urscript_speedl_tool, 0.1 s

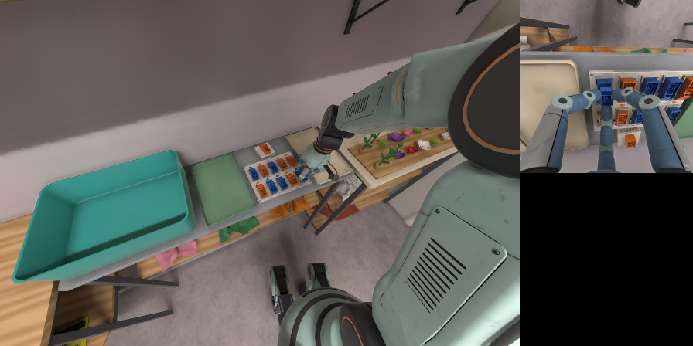R 169 538 367, -13 99 6, -99 -14 10, 19, tips 0 -17 147, 15 9 146, -15 9 146. Camera 592, 0 83 56, 100 0 0

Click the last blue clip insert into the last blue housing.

speedl(in_tool([0.000, -0.002, 0.015, -0.05, -0.05, 0.04]), a=5)
rq_move(247)
set_thumb([0.000, 0.000, 0.000])
set_index([0.000, 0.000, 0.000])
set_middle([0.000, 0.000, 0.000])
